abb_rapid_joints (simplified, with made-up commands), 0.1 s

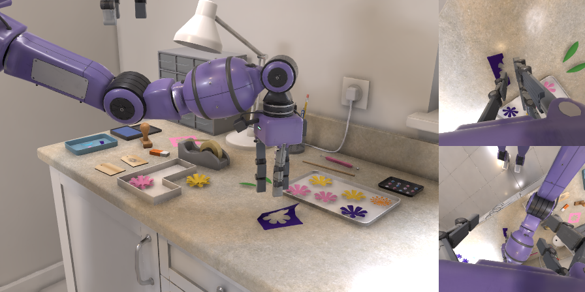R joints 117 37 -52 98 -69 112 -86, 406 78 1338, 0 0 -100, 0 100 0, 128. L joints 75 14 -1 48 17 -106 28, 710 126 983, 0 0 -100, -26 97 0, 20. Torso joints 520. Camera 611 -785 1409, -2 94 -34, 100 2 -1
T_ROB_R: MoveAbsJ [117.1,36.9,-52.1,98.1,-68.5,111.7,-85.7], v10, fine, tool0;
T_ROB_R: g_MoveTo 127.9;
T_ROB_L: MoveAbsJ [75.2,13.7,-0.8,47.6,16.5,-106.4,27.7], v10, fine, tool0;
T_ROB_L: g_MoveTo 19.8;
Set_torso [519.7];

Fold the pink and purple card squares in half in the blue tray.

T_ROB_R: g_MoveTo 128.0;
T_ROB_L: MoveAbsJ [75.4,13.7,-0.8,47.2,16.5,-106.2,27.8], v20, fine, tool0;
T_ROB_L: g_MoveTo 20.1;
